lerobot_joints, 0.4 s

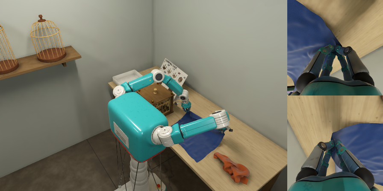R joints 105 54 -124 87 -80 40 97, 588 -298 128, 33 -1 -94, -63 74 -23, 0, tips 0 -7 125, 8 0 128, 0 4 124, -10 0 126. L joints 115 12 -140 70 -47 31 143, 583 62 92, 32 -2 -95, 6 100 0, 0, tips 0 6 124, 5 0 124, 0 -4 127, -9 0 125. Torso joints 451. Base. Camera -576 -939 1353, 46 67 -59, 81 -58 -2
{"right_j1.pos": 105.1, "right_j2.pos": 54.0, "right_j3.pos": -124.3, "right_j4.pos": 86.9, "right_j5.pos": -79.8, "right_j6.pos": 40.0, "right_j7.pos": 97.2, "right_grip.pos": 0, "right_thumb_x.pos": 0.0, "right_thumb_y.pos": -7.0, "right_thumb_z.pos": 124.6, "right_index_x.pos": 8.0, "right_index_y.pos": 0.0, "right_index_z.pos": 128.4, "right_middle_x.pos": 0.0, "right_middle_y.pos": 4.0, "right_middle_z.pos": 124.3, "right_ring_x.pos": -10.1, "right_ring_y.pos": 0.0, "right_ring_z.pos": 125.5, "left_j1.pos": 115.1, "left_j2.pos": 11.9, "left_j3.pos": -140.2, "left_j4.pos": 70.4, "left_j5.pos": -47.1, "left_j6.pos": 30.9, "left_j7.pos": 142.7, "left_grip.pos": 0, "left_thumb_x.pos": 0.0, "left_thumb_y.pos": 5.6, "left_thumb_z.pos": 123.8, "left_index_x.pos": 4.7, "left_index_y.pos": 0.0, "left_index_z.pos": 123.7, "left_middle_x.pos": 0.0, "left_middle_y.pos": -4.3, "left_middle_z.pos": 127.1, "left_ring_x.pos": -8.9, "left_ring_y.pos": 0.0, "left_ring_z.pos": 125.2, "t1.pos": 451.0, "forward.pos": 0.0, "left.pos": 0.0, "turn_left.pos": 0.0}

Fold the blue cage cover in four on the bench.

{"right_j1.pos": 103.8, "right_j2.pos": 52.9, "right_j3.pos": -124.2, "right_j4.pos": 85.1, "right_j5.pos": -80.5, "right_j6.pos": 38.8, "right_j7.pos": 97.2, "right_grip.pos": 0, "right_thumb_x.pos": 0.0, "right_thumb_y.pos": 19.0, "right_thumb_z.pos": 105.6, "right_index_x.pos": -35.1, "right_index_y.pos": 0.0, "right_index_z.pos": 95.7, "right_middle_x.pos": 0.0, "right_middle_y.pos": -28.0, "right_middle_z.pos": 95.8, "right_ring_x.pos": 26.7, "right_ring_y.pos": 0.0, "right_ring_z.pos": 95.5, "left_j1.pos": 113.7, "left_j2.pos": 11.9, "left_j3.pos": -139.7, "left_j4.pos": 69.1, "left_j5.pos": -49.7, "left_j6.pos": 30.6, "left_j7.pos": 144.1, "left_grip.pos": 0, "left_thumb_x.pos": 0.0, "left_thumb_y.pos": -18.1, "left_thumb_z.pos": 106.5, "left_index_x.pos": -27.1, "left_index_y.pos": 0.0, "left_index_z.pos": 95.9, "left_middle_x.pos": 0.0, "left_middle_y.pos": 34.2, "left_middle_z.pos": 97.0, "left_ring_x.pos": 26.5, "left_ring_y.pos": 0.0, "left_ring_z.pos": 96.8, "t1.pos": 451.6, "forward.pos": 0.0, "left.pos": 0.0, "turn_left.pos": 0.0}
